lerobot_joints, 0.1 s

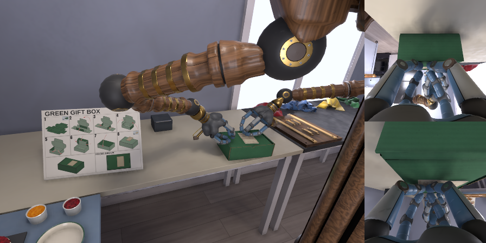R joints 66 69 -116 114 88 -39 -87, 558 -96 100, 9 69 -72, -63 60 49, 13, tips 0 -13 175, 14 1 175, 0 19 178, -19 0 178. L joints 56 73 -119 110 110 -36 -111, 527 32 103, -10 -76 -64, 77 35 -54, 21, tips 0 18 177, 19 -3 177, 0 -22 179, -21 0 179. Torso joints 397. Base. Camera -253 597 632, 84 -32 -44, -34 -94 4
{"right_j1.pos": 66.2, "right_j2.pos": 69.1, "right_j3.pos": -116.0, "right_j4.pos": 114.3, "right_j5.pos": 87.9, "right_j6.pos": -39.3, "right_j7.pos": -86.8, "right_grip.pos": 6, "right_thumb_x.pos": 0.0, "right_thumb_y.pos": -13.3, "right_thumb_z.pos": 174.8, "right_index_x.pos": 14.0, "right_index_y.pos": 0.7, "right_index_z.pos": 175.3, "right_middle_x.pos": 0.0, "right_middle_y.pos": 19.0, "right_middle_z.pos": 178.0, "right_ring_x.pos": -19.5, "right_ring_y.pos": 0.0, "right_ring_z.pos": 177.8, "left_j1.pos": 56.2, "left_j2.pos": 72.5, "left_j3.pos": -118.8, "left_j4.pos": 109.6, "left_j5.pos": 109.9, "left_j6.pos": -36.0, "left_j7.pos": -111.1, "left_grip.pos": 11, "left_thumb_x.pos": 0.0, "left_thumb_y.pos": 18.5, "left_thumb_z.pos": 177.3, "left_index_x.pos": 18.6, "left_index_y.pos": -2.7, "left_index_z.pos": 177.2, "left_middle_x.pos": 0.3, "left_middle_y.pos": -21.9, "left_middle_z.pos": 178.5, "left_ring_x.pos": -21.2, "left_ring_y.pos": 0.1, "left_ring_z.pos": 178.9, "t1.pos": 396.9, "forward.pos": 0.0, "left.pos": 0.0, "turn_left.pos": 0.0}

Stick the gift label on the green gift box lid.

{"right_j1.pos": 66.3, "right_j2.pos": 69.0, "right_j3.pos": -116.3, "right_j4.pos": 114.4, "right_j5.pos": 87.6, "right_j6.pos": -39.3, "right_j7.pos": -86.7, "right_grip.pos": 10, "right_thumb_x.pos": 0.0, "right_thumb_y.pos": -19.9, "right_thumb_z.pos": 178.5, "right_index_x.pos": 19.5, "right_index_y.pos": -0.4, "right_index_z.pos": 178.1, "right_middle_x.pos": 0.0, "right_middle_y.pos": 19.1, "right_middle_z.pos": 177.9, "right_ring_x.pos": -19.2, "right_ring_y.pos": 0.0, "right_ring_z.pos": 177.8, "left_j1.pos": 56.2, "left_j2.pos": 72.4, "left_j3.pos": -119.1, "left_j4.pos": 109.5, "left_j5.pos": 109.7, "left_j6.pos": -35.9, "left_j7.pos": -111.0, "left_grip.pos": 13, "left_thumb_x.pos": 0.0, "left_thumb_y.pos": 22.8, "left_thumb_z.pos": 179.6, "left_index_x.pos": 24.6, "left_index_y.pos": 2.3, "left_index_z.pos": 180.2, "left_middle_x.pos": 0.3, "left_middle_y.pos": -22.1, "left_middle_z.pos": 178.6, "left_ring_x.pos": -21.6, "left_ring_y.pos": 0.1, "left_ring_z.pos": 179.0, "t1.pos": 396.1, "forward.pos": -0.1, "left.pos": -0.1, "turn_left.pos": 0.0}
